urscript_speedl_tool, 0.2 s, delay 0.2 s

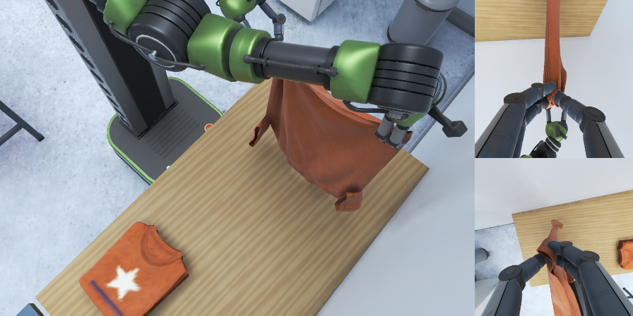R 284 611 270, 13 98 -12, -74 1 -67, 0, tips 0 -7 145, 12 0 146, -12 3 146. L 79 612 456, 60 57 -55, 73 -11 68, 0, tips 0 3 145, 12 -5 147, -12 -7 148. Base. Camera 1102, 0 94 35, 100 -1 0

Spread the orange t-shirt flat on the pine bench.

speedl(in_tool([0.001, 0.007, 0.000, 0.00, 0.00, 0.00]), a=5) # right
rq_move(255) # right
set_thumb([0.000, 0.000, 0.000]) # right
set_index([0.000, 0.000, 0.000]) # right
set_middle([0.000, 0.000, 0.000]) # right
speedl(in_tool([-0.001, -0.006, 0.000, 0.00, 0.00, 0.00]), a=5) # left
rq_move(255) # left
set_thumb([0.000, 0.000, 0.000]) # left
set_index([0.000, 0.000, 0.000]) # left
set_middle([0.000, 0.000, 0.000]) # left
set_base([0.000, -0.163, 0.00])
